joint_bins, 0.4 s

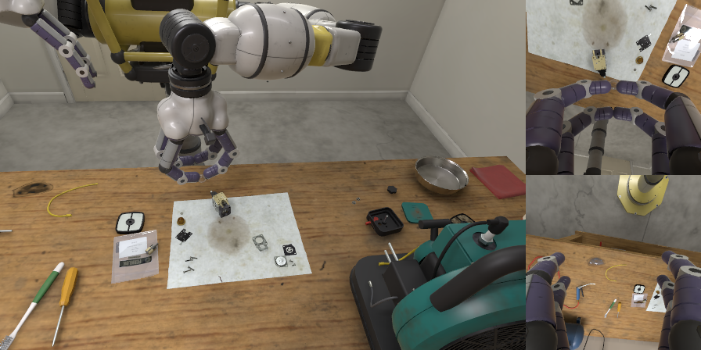R joints 129 40 -95 106 -56 100 146, 549 -238 1170, 0 0 -100, -21 98 0, 202, tips 29 -117 235, 29 116 235, -29 116 235, -29 -116 235. L joints 102 27 -85 92 -78 99 -2, 698 142 994, -2 -2 -100, 37 -93 1, 9, tips 29 17 210, 29 -17 211, -29 -11 208, -29 11 208. Torso joints 528. Camera 1317 226 1561, -73 10 -68, 8 100 5

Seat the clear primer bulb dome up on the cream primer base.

128 128 128 128 128 128 128 255 128 128 128 128 128 128 128 128 128 128 128 128 127 138 129 131 127 130 122 0 128 128 128 128 128 128 128 128 128 128 128 128 128
